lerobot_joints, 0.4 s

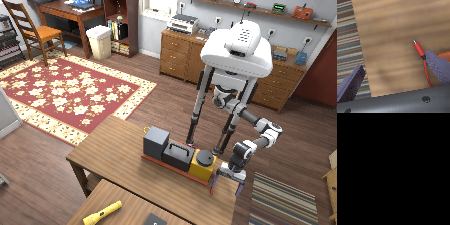R joints -67 88 75 104 101 84 148, 803 130 917, 41 -3 -91, -7 -100 -1, 103. Torso joints 547. Base. Camera 1337 -60 1807, -71 -20 -68, -34 93 9
{"j1.pos": -66.9, "j2.pos": 88.3, "j3.pos": 74.9, "j4.pos": 104.1, "j5.pos": 101.3, "j6.pos": 84.5, "j7.pos": 148.0, "grip.pos": 94, "t1.pos": 547.2, "forward.pos": 0.0, "left.pos": 0.0, "turn_left.pos": 0.0}

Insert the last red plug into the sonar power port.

{"j1.pos": -66.0, "j2.pos": 86.3, "j3.pos": 77.5, "j4.pos": 104.8, "j5.pos": 104.0, "j6.pos": 82.0, "j7.pos": 146.8, "grip.pos": 94, "t1.pos": 547.2, "forward.pos": 0.0, "left.pos": 0.0, "turn_left.pos": 0.0}
